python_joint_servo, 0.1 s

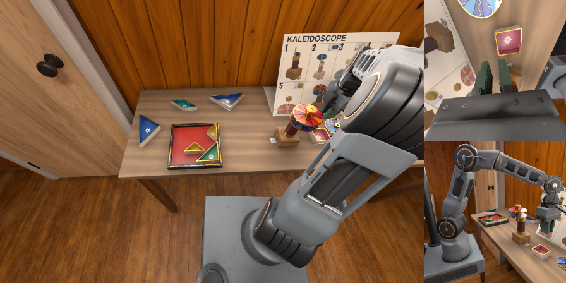R joints 32 16 99 0 65 -130, 434 -233 111, -1 0 -100, -99 -14 1, 15. Torso joints 353. Base. Head 1 57. Camera 10 168 568, 54 1 -84, 2 -100 0
arm.servo_j([0.555, 0.281, 1.726, -0.005, 1.140, -2.266])
arm.gripper.move(0.015)
torso.move(0.353)
base.move(0.000, 0.000, 0.000)
head.move(0.020, 0.997)

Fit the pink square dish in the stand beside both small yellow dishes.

arm.servo_j([0.576, 0.324, 1.770, -0.005, 1.051, -2.286])
